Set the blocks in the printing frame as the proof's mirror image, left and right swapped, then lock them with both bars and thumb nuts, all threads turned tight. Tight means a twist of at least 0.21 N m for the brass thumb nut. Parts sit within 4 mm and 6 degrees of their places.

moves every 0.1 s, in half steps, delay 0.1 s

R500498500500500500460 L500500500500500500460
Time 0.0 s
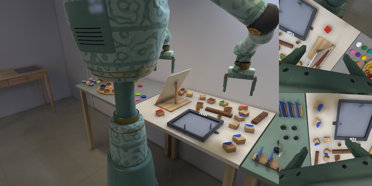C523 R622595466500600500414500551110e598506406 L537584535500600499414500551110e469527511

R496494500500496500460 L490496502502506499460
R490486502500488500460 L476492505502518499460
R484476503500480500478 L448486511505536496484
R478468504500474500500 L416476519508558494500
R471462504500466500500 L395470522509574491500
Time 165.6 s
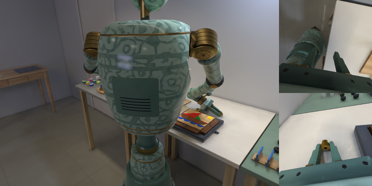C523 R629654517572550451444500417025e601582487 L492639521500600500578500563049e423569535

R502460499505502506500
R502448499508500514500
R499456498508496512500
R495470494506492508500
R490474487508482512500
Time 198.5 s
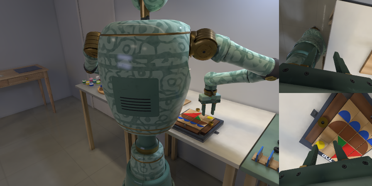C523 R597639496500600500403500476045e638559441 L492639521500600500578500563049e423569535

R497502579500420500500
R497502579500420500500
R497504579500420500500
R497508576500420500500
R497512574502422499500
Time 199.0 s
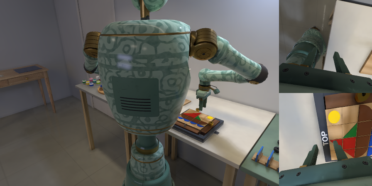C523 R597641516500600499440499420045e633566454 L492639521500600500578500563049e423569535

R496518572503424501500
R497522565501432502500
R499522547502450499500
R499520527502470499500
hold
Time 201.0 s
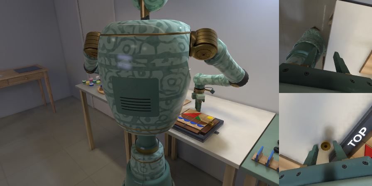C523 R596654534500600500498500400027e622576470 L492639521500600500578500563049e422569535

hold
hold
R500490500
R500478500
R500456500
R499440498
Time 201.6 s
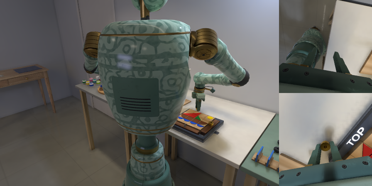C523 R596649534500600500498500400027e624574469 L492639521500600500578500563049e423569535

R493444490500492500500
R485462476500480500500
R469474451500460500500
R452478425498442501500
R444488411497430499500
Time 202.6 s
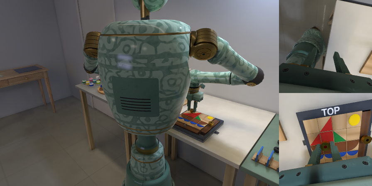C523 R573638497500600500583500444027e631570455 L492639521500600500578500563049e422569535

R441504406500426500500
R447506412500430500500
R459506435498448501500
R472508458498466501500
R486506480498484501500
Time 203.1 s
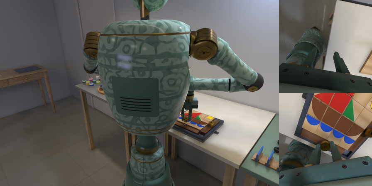C523 R562639478500600500600500494027e629575451 L492639521500600500578500563049e422569535

R497502493
hold
hold
R500504500
R500508500
R500510500
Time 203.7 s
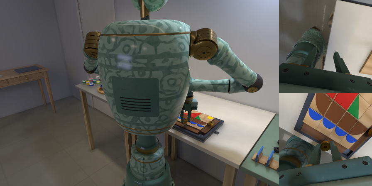C523 R561641476500600500600500498027e628576451 L492639521500600500578500563049e422569535

R500510500
R500510500
R500508500
hold
hold
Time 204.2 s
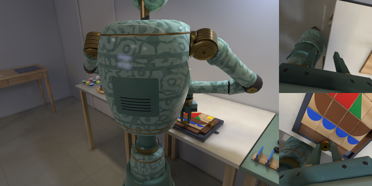C523 R561643476500600500600500498027e627576450 L492639521500600500578500563049e422569535

hold
R499504498
R499508498502508499500
R498506501502548499500
R498502501500590500500
R498500501500610500500
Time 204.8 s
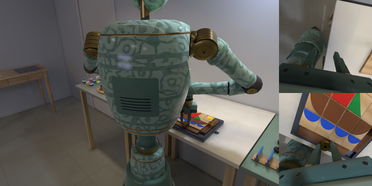C523 R561645476500600500597500474027e626578448 L492639521500600500578500563049e423569535

R498500501500614500500
R498500501500614500500
R499500503500614500500
R501500502500614500500
R501500502500614500500
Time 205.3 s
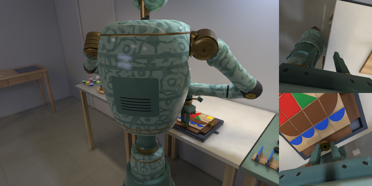C523 R560645477500600500534500406027e624581443 L492639521500600500578500563049e422569535

R501500502499614498500
R503500501499614498500
R503500501500614500500
R503500501502612499500
R504500498502612499500
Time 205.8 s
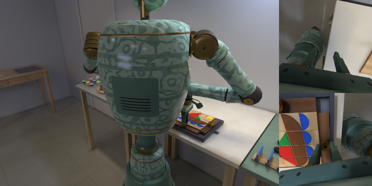C523 R560645477500600499425499433027e619586435 L492639521500600500578500563049e422569535

R504500498500614500500
R504500498499614498500e472518462
R504502498499612498500
R505502496500612500500
R505502496502614499500
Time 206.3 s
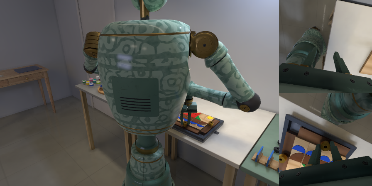C523 R561645477499600500406499533027e612590425 L492639521500600500578500563049e422569535

R505502496499614498500
R504502494499614498500
R502502495499614498500e430522448
R502502495499604498500e386526434
R503502492499566498500e401518448
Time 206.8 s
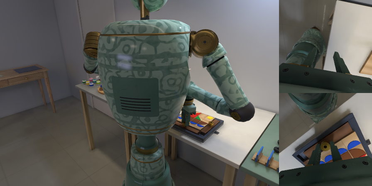C523 R561645477499600501484499599027e593595411 L492639521500600500577500563049e422569535

hold
hold
hold
R502502495497450499511e507500506
R501502497497402499500
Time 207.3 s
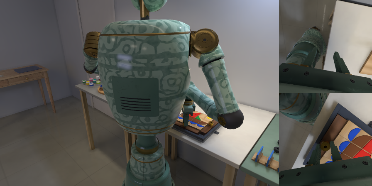C523 R561645477499600501499499600030e588596409 L492639521500600500578500563049e423569535

R499500503500384500500
R500498504500382500500
R497498503498382501500
R496498502498384501500
R498498501499384503500
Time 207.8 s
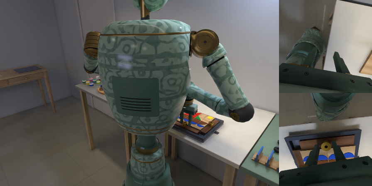C523 R561645477500600500416500555038e603593418 L492639521500600500578500563049e423569535

R498500501499384503500
R498500501498384501500
R498498501498384501500
R497498499500384500500
R497498499500384500500
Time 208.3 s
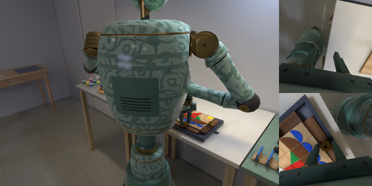C523 R560645477500600499419500441038e616587431 L492639521500600500578500563049e423569535

R498498501498384501500
R500498500498384501500
R499500498500384500500
R499500498500384500500
R497498499498386501500
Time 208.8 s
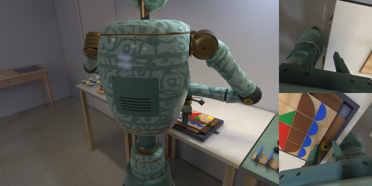C523 R560645477501600500505500400038e621584438 L492639521500600500578500563049e423569535

R499498498498384501500
R501498497501384502500
R502498499501384502500
R500500500500384500500
R500500500499384498500
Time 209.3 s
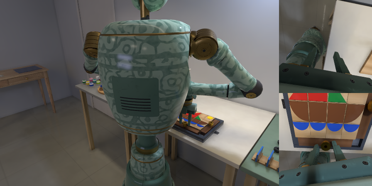C523 R560644477500600501595500469038e625579447 L492639521500600500578500563049e423569535

R502498499500384500500e508488518
R502498499498384501500
R500498500498384501500
R500498500500400500481
R500500500500482500500
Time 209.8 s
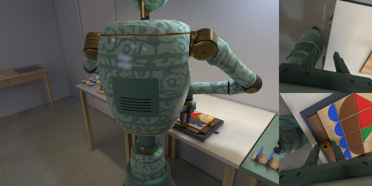C523 R561644477500600500578500562038e627576452 L492639521500600500578500563049e422569535

R499500498500568500500
R497500499500608500500
R497500499500618500500
R497500499500618500490
R497500499500616500500
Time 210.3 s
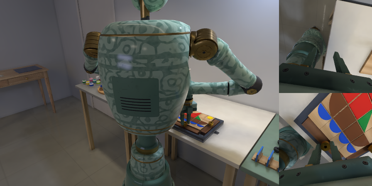C523 R561644477501600500600499507027e626579448 L492639521500600500578500563049e423569535

R497500499500618500500
R496500500502618499500
R496500500502616499500e481520469
R496500502501616502500
R496500502501618502500
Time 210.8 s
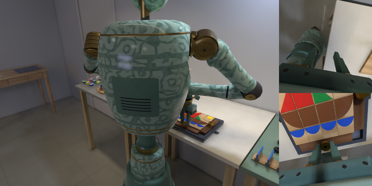C523 R561644477501600500552499414027e622583441 L492639521500600500578500563049e422569535

R496500502500618500500
R498500501500616500500
R499500503503616501500
R499500503503618501500
R499500503502618499500
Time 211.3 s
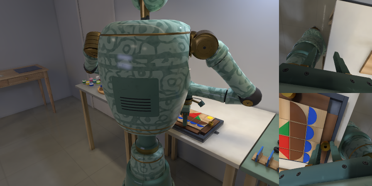C523 R560644477500600499457499410027e619586435 L492639521500600500578500563049e422569535

R501500502500616500500
R501500502502616499500
R503500501502618499500
R503500501502618499500e458518456
R503500501502616499500
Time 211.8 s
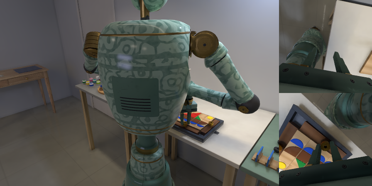C523 R560644477499600499400499498027e612590426 L492639521500600500578500563049e422569535

R504500498502616499500
R504502498499618498500
R504502498499616498500
R503502497501616497500
R503502497501608497500e395516454
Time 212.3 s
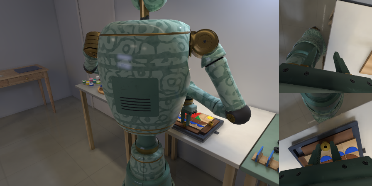C523 R560644477499600500453499588027e596595413 L492639521500600500577500563049e422569535

R504502494499566498500
R502502495497524499500
hold
hold
R501500497498450501513
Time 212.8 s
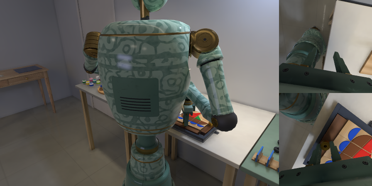C523 R561644477499600501504499600025e581597407 L492639521500600500578500563049e423569535

R499500498498400501500
R500500500498380501500
R499500503498380501500
R496500502498382501500
R496500502499384503500
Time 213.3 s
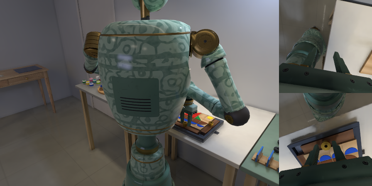C523 R561645477500600500431500572038e598595415 L492639521500600500578500563049e423569535

R498500501499384503500
R500500500500384500500
R498498501500384500500
R498498501498384501500
R497500499498384501500
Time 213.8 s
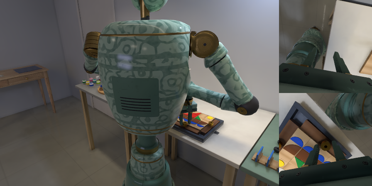C523 R560645477500600500404500471038e612590426 L492639521500600500578500563049e422569535

R497500499498386501500
R497498499498384501500
R499498498500382500500
R499500498501384502500
R500500500498384501500
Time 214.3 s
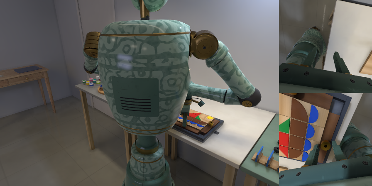C523 R560645477501600500494500400038e620585438 L492639521500600500578500563049e423569535

R500498500498384501500
R499498498500384500500
R499500498500384500500
R499500498500384500500
R502498499498384501500
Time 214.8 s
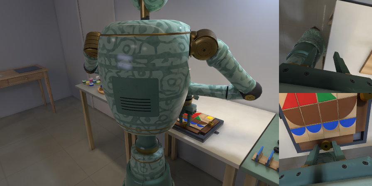C523 R560645477501600500580499440038e623582444 L492639521500600500578500563049e423569535

R502498499498384501500
R500500500500384500500
R500500500500384500500e509488516
R502500499498384501500
R502500499498400501480
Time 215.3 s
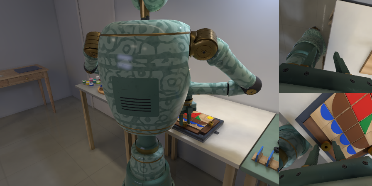C523 R560645477500600501585499553038e627577451 L492639521500600500578500563049e422569535

R500498500500480500500
R497498499500568500500
R497498499501610502500
R497498499501618502500
R497498499500618500490
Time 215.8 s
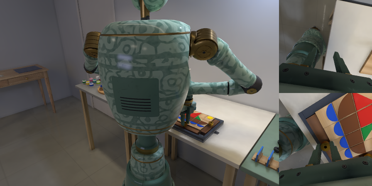C523 R561645477500600500592500540025e627577449 L492639521500600500578500563049e423569535

R496498500500618500500
R496498500500618500500
R496498500500618500500
R496498500500618500500
R496498502500616500500e480520470
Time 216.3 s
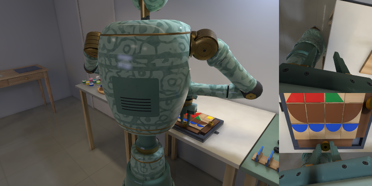C523 R561645477501600500569500427025e623582442 L492639521500600500578500563049e423569535

R496498502500616500500
R496498502502618499500
R497498503502618499500
R497500503500618500500
R497500503502618499500
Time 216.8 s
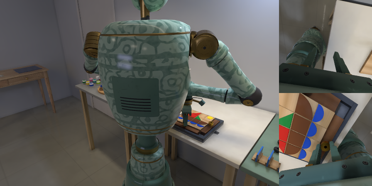C523 R561645477501600499477499403025e619586435 L492639521500600500578500563049e422569535

R499500503502618499500
R499500503503618501500
R500500504502618499500
R502500504502618499500
R502500504502616499500
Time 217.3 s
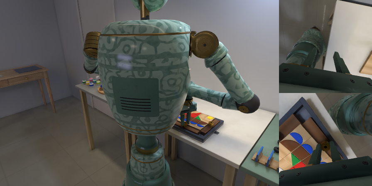C523 R560645477500600498401499487025e610591424 L492639521500600500578500563049e422569535

R503500501502616499500
R503500501501618497500
R504500500501618497500
R504500498501616497500
R504500498501616497500
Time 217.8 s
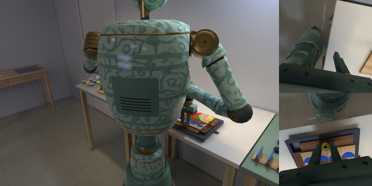C523 R560645477498600500444499583025e594596413 L492639521500600500577500563049e422569535

R503500497501608497500e397512457
R505500496500568496500
R505500496499524498500
hold
hold
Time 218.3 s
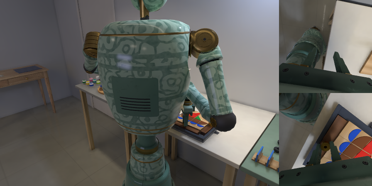C523 R560645477499600501504499600025e580597407 L492639521500600500577500563049e422569535

R504500498499450498513
R502500499499400498500
R500500500500382500500
R499500503498382501500
R499498503498384501500
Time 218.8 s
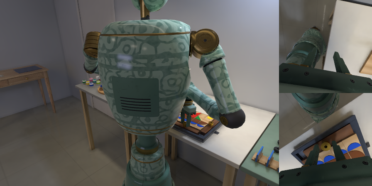C523 R561645477500600501439499579038e597595414 L492639521500600500578500563049e423569535

R498498501498384501500
R498500501498384501500
R498500501499384503500
R498498501499384503500
R498498501498384501500
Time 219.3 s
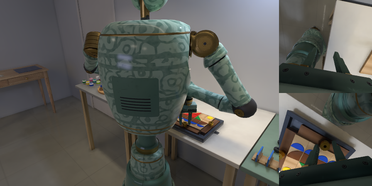C523 R560645478500600500402500482038e611590426 L492639521500600500578500563049e422569535

R497500499500384500500
R497500499500384500500
R500498500498384501500
R500498500498384501500
R499500498501384502500
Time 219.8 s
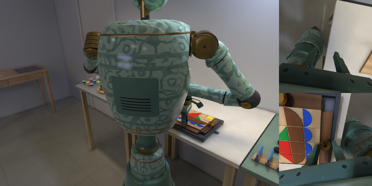C523 R560645477501600499462500408038e618587434 L492639521500600500578500563049e422569535

R497500499501384502500
R499498498500384500500
R499498498500384500500
R499500498498384501500
R502500499500384500500
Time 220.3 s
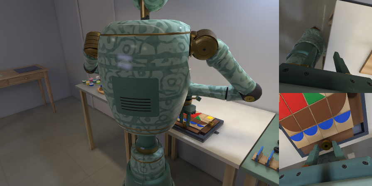C523 R560645477501600500573500431038e623582444 L492639521500600500578500563049e422569535

R502500499500384500500
R499498498500384500500
R500498500500384500500
R502500499500384500500
R502500499500384500500e508488518
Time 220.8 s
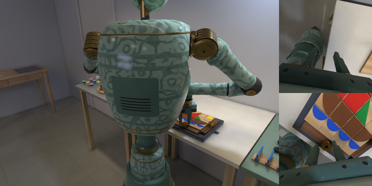C523 R560645477500600501594499533038e627577450 L492639521500600500578500563049e422569535

R500500500500400500481
R500498500500480500500
R500498500498568501500
R497498499498610501500
R497498499500618500500
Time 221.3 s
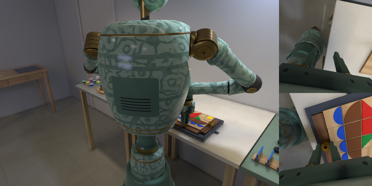C523 R561645477500600501581500558025e627577451 L492639521500600500578500563049e422569535

R495500498500616500500
R495500498500616500490
R495500498500618500500
R493500499500616500500
R494500501500616500500e481520469
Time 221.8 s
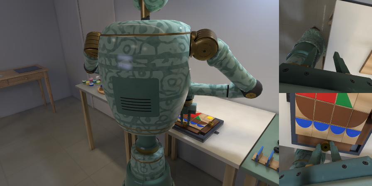C523 R561645477501600500583499444025e624582444 L492639521500600500578500563049e423569535

R494500501501618502500
R492500502502616499500
R493500503502616499500
R493500503501618502500
R494500505503616503500
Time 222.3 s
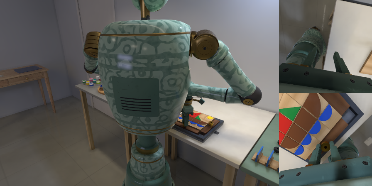C523 R561645477502600499499499400025e620585437 L492639521500600500578500563049e423569535

R495500504503616501500
R495500504503616501500
R496500506503618501500
R498500505503618501500
R498500505504618498500
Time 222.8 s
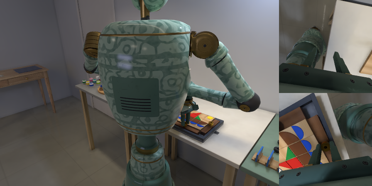C523 R561645477500600498410499456025e614589428 L492639521500600500578500563049e422569535

R500500504504616498500
R502500504504616498500
R502500504502616499500e438520451
R503500503502618499500
R503500501501618497500
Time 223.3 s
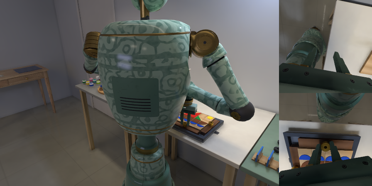C523 R560645477499600499427499568025e597595414 L492639521500600500577500563049e422569535

R504500500501616497500
R504500498501608497500e413510463
R505500497501568497500
hold
hold
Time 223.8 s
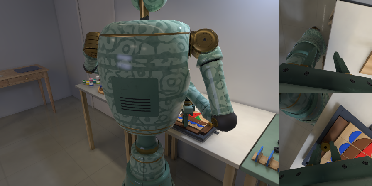C523 R560645477498600501503499600025e580597407 L492639521500600500577500563049e422569535

R504500498499450498513
R503500501499402498500e586492533
R503500501500384500500
R501500502500382500500
R496498502500382500500
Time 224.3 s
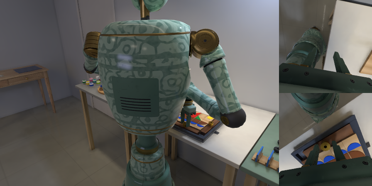C523 R561645477499600500440500580038e598595415 L492639521500600500578500563049e423569535

R496498502498382501500
R498500501498384501500
R500500500498384501500
R498498501499384503500
R498498501499384503500
